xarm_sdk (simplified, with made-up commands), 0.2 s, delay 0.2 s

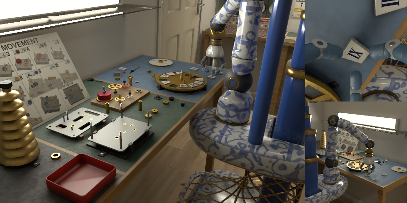R 235 -245 806, 0 0 -100, -98 19 0, 40, tips 0 -28 132, 25 14 132, -24 13 132. Base. Camera -137 1118 1269, 42 -81 -41, -88 -47 2
arm.set_servo_cartesian([235.5, -245.4, 805.7, 179.9, 0.1, -100.8])
arm.set_gripper_position(238)
arm.move_thumb(0.0, -28.0, 132.4)
arm.move_index(24.6, 13.8, 132.4)
arm.move_middle(-23.8, 13.3, 132.2)
base.move(0.0, 0.0, 0.0)

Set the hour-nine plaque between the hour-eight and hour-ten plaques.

arm.set_servo_cartesian([236.5, -243.5, 796.9, 180.1, -0.2, -101.1])
arm.set_gripper_position(239)
arm.move_thumb(0.0, -28.3, 132.4)
arm.move_index(24.7, 13.9, 132.3)
arm.move_middle(-23.9, 13.4, 132.1)
base.move(0.0, -0.1, 0.0)
